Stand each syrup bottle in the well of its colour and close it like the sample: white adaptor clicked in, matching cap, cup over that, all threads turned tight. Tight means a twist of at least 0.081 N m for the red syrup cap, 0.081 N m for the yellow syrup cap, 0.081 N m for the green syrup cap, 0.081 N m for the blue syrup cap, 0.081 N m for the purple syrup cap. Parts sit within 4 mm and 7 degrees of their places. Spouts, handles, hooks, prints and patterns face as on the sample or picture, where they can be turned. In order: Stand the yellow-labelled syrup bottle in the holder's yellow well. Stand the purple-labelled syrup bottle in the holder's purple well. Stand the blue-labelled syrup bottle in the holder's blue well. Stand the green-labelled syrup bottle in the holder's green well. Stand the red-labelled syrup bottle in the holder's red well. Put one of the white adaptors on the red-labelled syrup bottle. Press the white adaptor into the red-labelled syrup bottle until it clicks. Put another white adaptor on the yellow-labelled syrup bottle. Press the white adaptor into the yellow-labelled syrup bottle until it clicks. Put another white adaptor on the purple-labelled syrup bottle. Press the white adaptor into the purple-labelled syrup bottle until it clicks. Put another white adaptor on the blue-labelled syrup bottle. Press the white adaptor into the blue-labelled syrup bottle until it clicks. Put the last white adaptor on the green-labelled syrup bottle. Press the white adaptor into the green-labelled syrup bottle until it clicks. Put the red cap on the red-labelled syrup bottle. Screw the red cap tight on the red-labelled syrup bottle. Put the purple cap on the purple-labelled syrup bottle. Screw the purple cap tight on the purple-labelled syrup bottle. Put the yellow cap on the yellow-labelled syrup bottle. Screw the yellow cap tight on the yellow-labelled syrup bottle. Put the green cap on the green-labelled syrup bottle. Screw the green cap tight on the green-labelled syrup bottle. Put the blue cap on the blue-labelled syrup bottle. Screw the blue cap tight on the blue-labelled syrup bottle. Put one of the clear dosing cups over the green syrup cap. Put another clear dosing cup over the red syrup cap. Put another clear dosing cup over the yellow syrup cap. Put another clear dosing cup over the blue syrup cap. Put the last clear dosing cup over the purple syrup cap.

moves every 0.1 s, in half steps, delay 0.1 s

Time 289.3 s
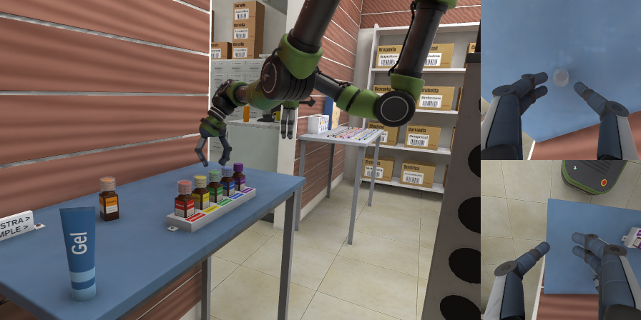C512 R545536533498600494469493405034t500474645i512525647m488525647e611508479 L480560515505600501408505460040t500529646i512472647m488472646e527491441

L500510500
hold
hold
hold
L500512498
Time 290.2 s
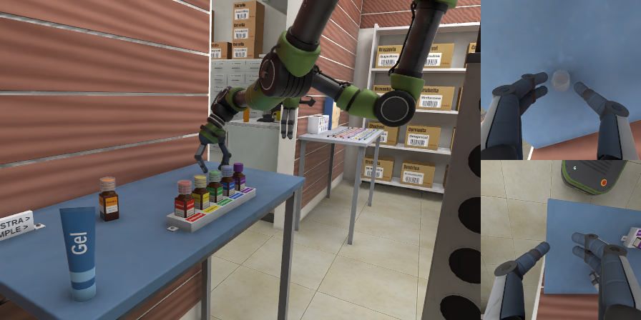C512 R545536533498600494469493405034t500474645i512525647m488525647e611508479 L480566515505600502408506460040t500529646i512472647m488472646e526490444

L500514498t500495500m500505500
Lt500495500i500505500m500506500
Lt500496499i500504499m500504499
Lt500497500i500502500m500503500
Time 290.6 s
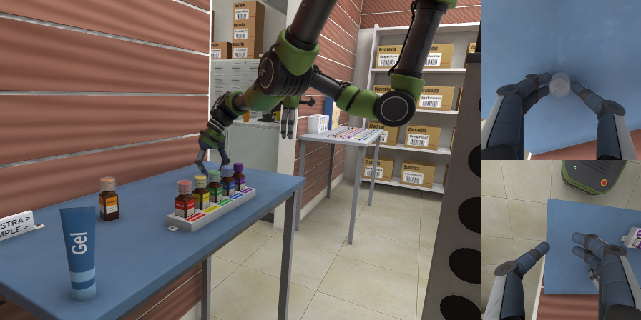C512 R545536533498600494469493405034t500474645i512525647m488525647e611508479 L480569515506600502408506460030t500524646i512478647m488477647e526489445

L502498498t500496499i500504499m500503499
Lt500491497i500507498m500507498
L502496498t500488496i500510497m500510497
L502484496t500489496m500509497
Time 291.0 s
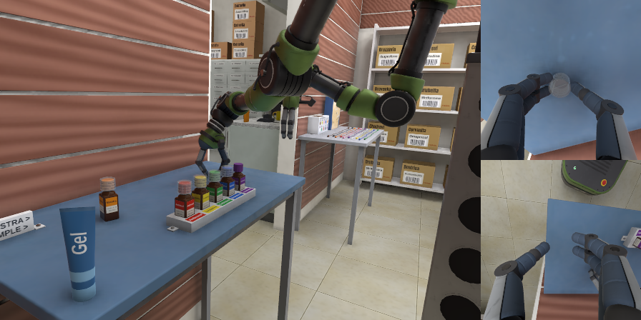C512 R545536533498600494469493405034t500474645i512525647m488525647e611508479 L480569515506600502408506460025t500522645i512480647m488479647e526489445

L502466494
L508446481
L517430463t500491497m500508498
L529426438
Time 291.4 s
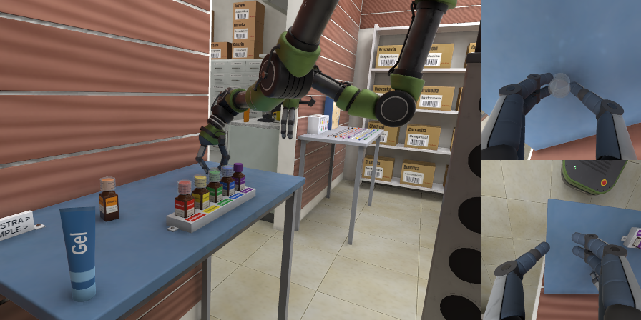C512 R545536533498600493469493405034t500474645i512525647m488525647e611508479 L480565515505600502408506461024t500521645i512480647m488479646e527491442

L538426421
L545432407
L548438399
L550444398
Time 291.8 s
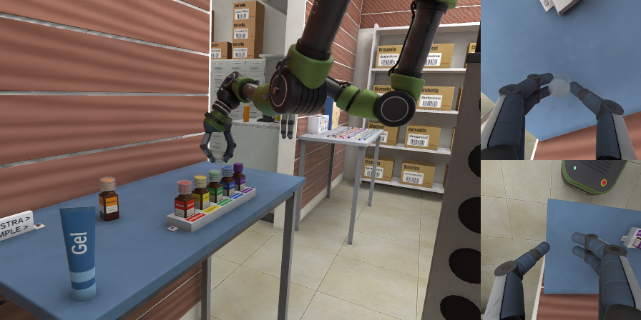C512 R545536533498600493469493405034t500474645i512525647m488525647e611508479 L486552503505600503408506460024t500521645i512480647m488479646e533500429

L550448398
L550454401
L545462407
L538478421
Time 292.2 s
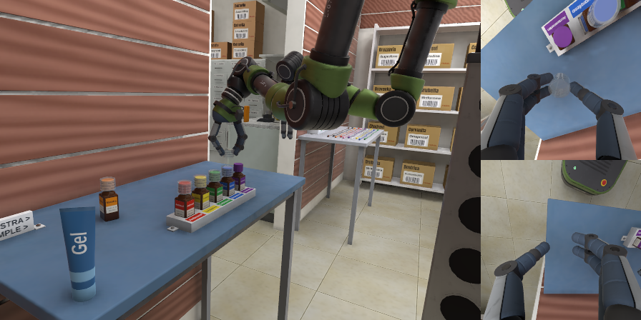C512 R545536533498600493469493405034t500474645i512525647m488525647e611508479 L494543486505600503408506460024t500521645i512480647m488479646e540506413

L531494434498502500500
L521510457
L514518475
hold
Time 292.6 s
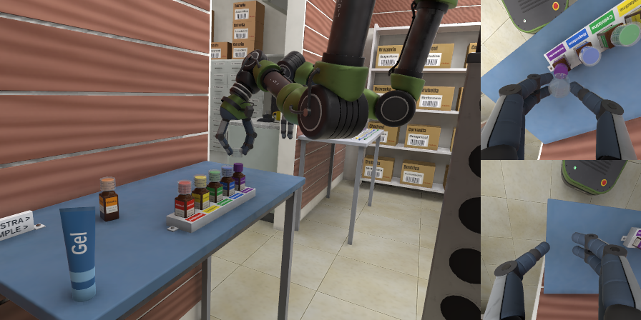C512 R545536532498600494469493405034t500474645i512525647m488525647e611508479 L499541474505600502408506461024t500521645i512480647m488479646e544508403

L502508496
hold
hold
hold
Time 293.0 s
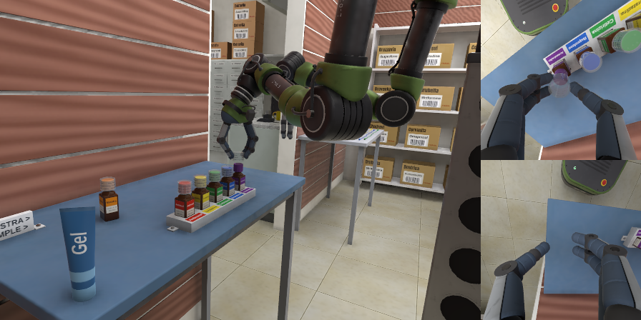C512 R545536533498600494469493405034t500474645i512525647m488525647e611508479 L500543473505600502408506461024t500521645i512480647m488479646e545508401

L502504498
L502510500
L502518500
L500524500
L500528498
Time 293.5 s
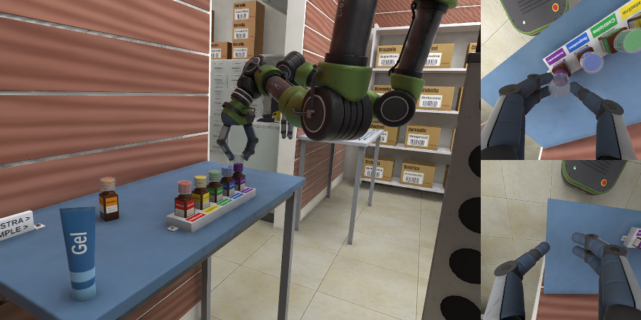C512 R545536532498600494469493405034t500474645i512525647m488525647e611508479 L500544473505600502408506461024t500521645i512480647m488479646e545508401

L500530498
L502524498
L502518498
hold
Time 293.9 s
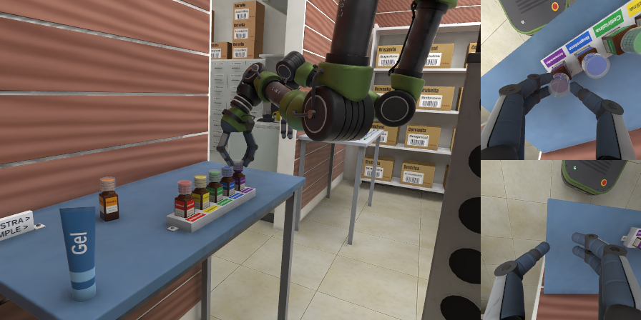C512 R545536533498600494469493405034t500474645i512525647m488525647e611508479 L500550473505600502408506461024t500521645i512480647m488479646e545508400

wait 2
Lt500494498i500506498m500506498
L500498498t500498499i500502499m500502499
L500496498t500501500i500499500m500499500
L500494498t500502500i500498500m500498500
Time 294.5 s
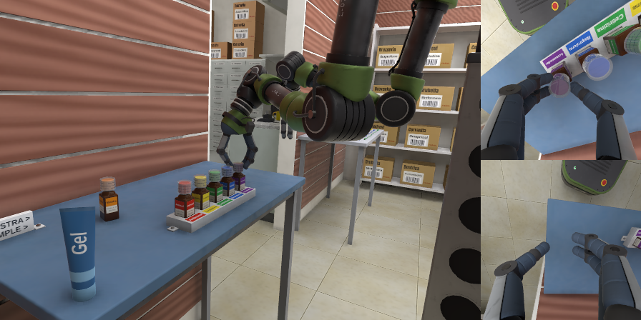C512 R545536533498600494469493405034t500474645i512525647m488525647e611508479 L500551473505600502408506461025t500521645i512480647m488479646e545508400

L502484498t500503500i500497500m500497500
L502470500t500504500i500496500m500496500
L502450500502502500500t500505500i500494500m500495500
L502436500
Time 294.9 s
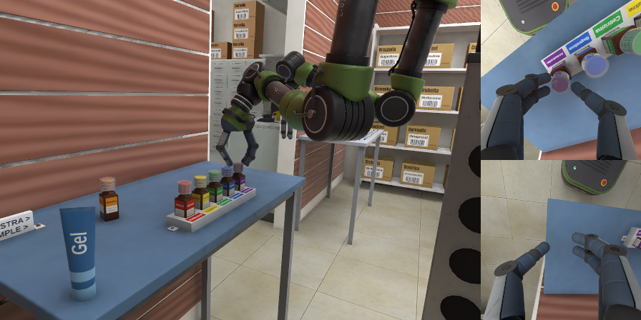C512 R545536533498600494469493405034t500474645i512525647m488525647e611508479 L500547473505600502408506461032t500525645i512476647m488476646e545508400

L500432498500502500500
L500438498t500502501
L500452498500502500500
L502466498500502500500
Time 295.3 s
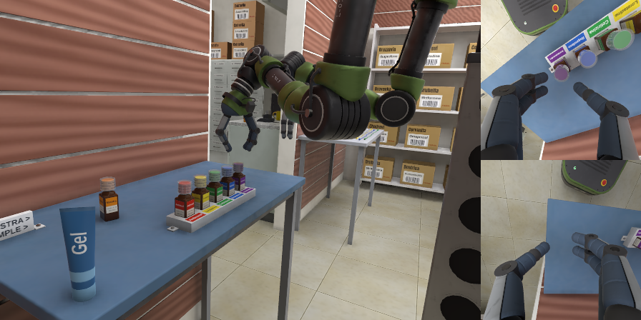C512 R545536533498600494469493405034t500474645i512525647m488525647e611508479 L500538473505600502408506462039t500528645i512472647m488473647e544508402

L502480498
hold
hold
hold
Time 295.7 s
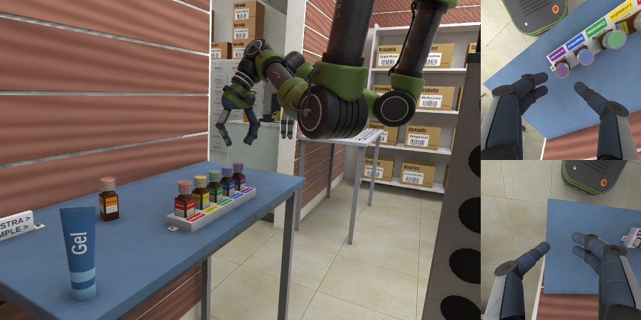C512 R545536533498600494469493405034t500474645i512525647m488525647e611508479 L500533473505600502407506463040t500529646i512472647m488472647e544508403

hold
hold
hold
hold
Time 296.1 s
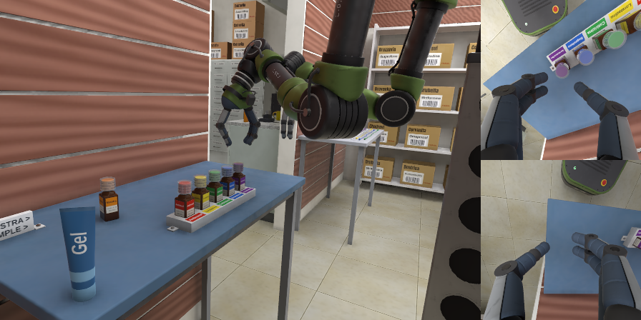C512 R545536533498600494469493405034t500474645i512525647m488525647e611508479 L500533473505600502407506463040t500529646i512472647m488472647e544508404

hold
hold
hold
hold
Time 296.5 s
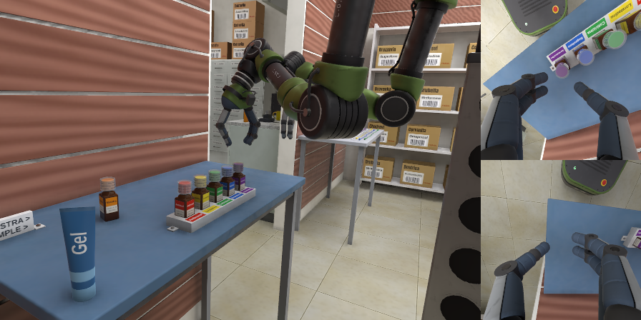C512 R545536533498600494469493405034t500474645i512525647m488525647e611508479 L500533473505600502407506463040t500529646i512472647m488472647e544508404

done
